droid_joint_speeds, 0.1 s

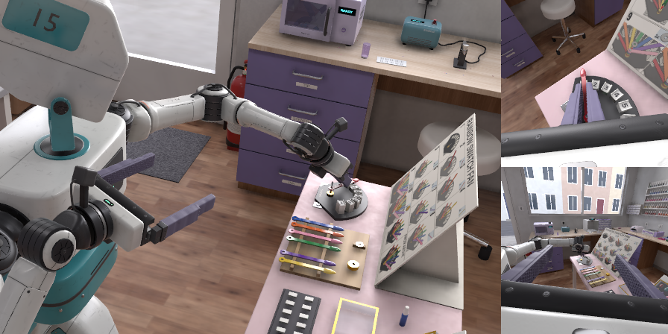R joints 49 64 0 141 -70 49 17, 326 -83 350, 39 92 -7, 91 -40 -12, 128. L joints 77 62 -73 92 -140 92 84, 574 535 37, 37 60 -71, 85 -52 0, 9. Torso joints 201. Base. Camera 625 -940 963, -17 83 -53, 96 26 9

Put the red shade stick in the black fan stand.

[-0.02, 0.01, 0.04, 0.01, 0.02, 0.00, -0.01, 0.00, 0.00, -0.01, 0.00, -0.01, 0.01, 0.01, -0.01, 0.81, 0.000, 0.000, 0.000, 0.00]
